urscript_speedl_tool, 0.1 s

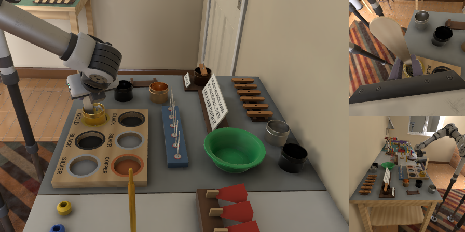R -212 431 703, -36 70 61, 86 -1 52, 23. Base. Camera 529, 3 57 82, 100 -5 0

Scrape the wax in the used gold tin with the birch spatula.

speedl(in_tool([-0.003, -0.008, -0.003, 0.54, 0.01, -0.50]), a=5)
rq_move(255)
set_base([0.000, 0.000, 0.00])
